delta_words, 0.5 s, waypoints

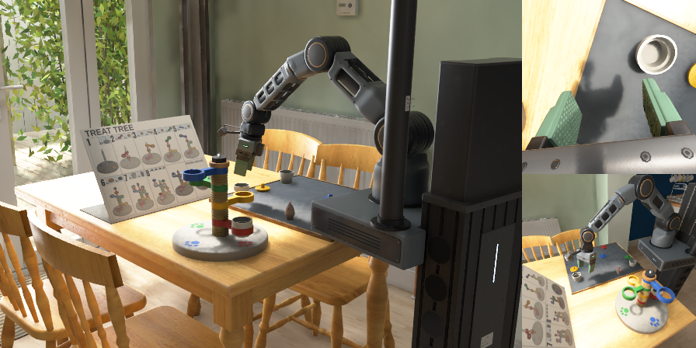R -55 465 1839, -22 97 5, 23 1 97, 69. Base. Camera 592, 0 25 97, 100 0 0

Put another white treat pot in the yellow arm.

R left 15 down 42 away 73 tipaway 1 cw 4 tipleft 1 B500500500
